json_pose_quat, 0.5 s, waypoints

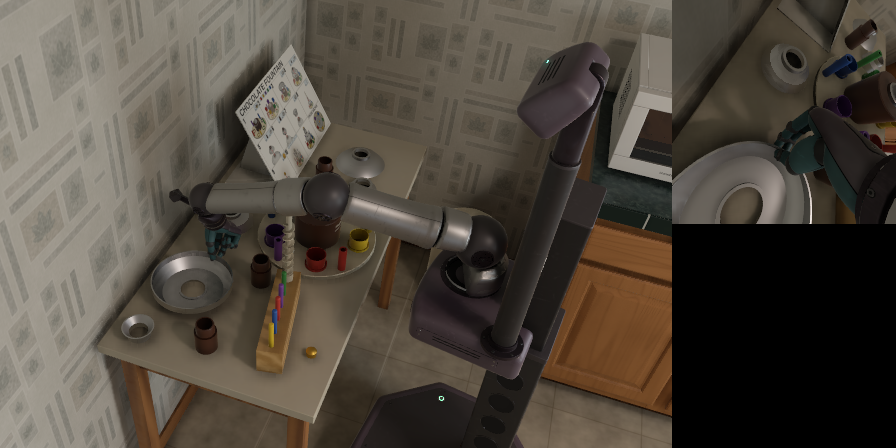R 703 89 40, 0 30 -95, 0 -95 -30, 0, tips 15 38 123, 22 50 124, 6 51 124, -10 40 59, -21 39 54. Base. Camera -117 1192 1398, 30 -68 -67, -89 -46 7
{"arm": {"position": [0.703, 0.089, 0.040], "rotation": [0.154, -0.988, 0.002, 0.000], "gripper": 0.000, "thumb": [0.015, 0.038, 0.123], "index": [0.022, 0.050, 0.124], "middle": [0.006, 0.051, 0.124], "ring": [-0.010, 0.040, 0.059], "little": [-0.021, 0.039, 0.054]}, "base": [0.000, 0.000, 0.000]}

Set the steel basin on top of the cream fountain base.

{"arm": {"position": [0.700, 0.079, 0.100], "rotation": [0.156, -0.988, 0.000, -0.001], "thumb": [0.021, 0.076, 0.101], "index": [0.018, 0.031, 0.114], "middle": [0.004, 0.033, 0.112], "ring": [-0.010, 0.041, 0.057], "little": [-0.021, 0.041, 0.052]}}
